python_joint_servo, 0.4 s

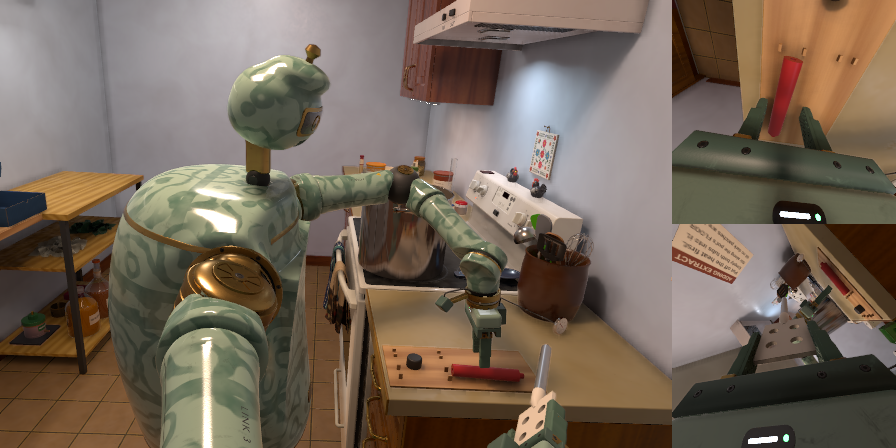R joints 73 81 -94 116 15 36 -23, 447 -220 189, 47 88 -1, -45 23 -86, 63. L joints 103 30 -114 96 -114 78 -138, 507 139 60, 13 -1 -99, 5 100 0, 46. Torso joints 374. Base. Camera 170 -693 597, 1 95 -30, 100 0 6
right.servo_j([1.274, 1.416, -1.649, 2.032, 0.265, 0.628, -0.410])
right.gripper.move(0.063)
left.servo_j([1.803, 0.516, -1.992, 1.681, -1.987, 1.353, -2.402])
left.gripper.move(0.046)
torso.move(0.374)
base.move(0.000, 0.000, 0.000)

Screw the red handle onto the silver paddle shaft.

right.servo_j([1.219, 1.424, -1.587, 2.032, 0.243, 0.634, -1.254])
right.gripper.move(0.053)
left.servo_j([1.807, 0.518, -1.991, 1.685, -1.988, 1.355, -2.397])
torso.move(0.373)
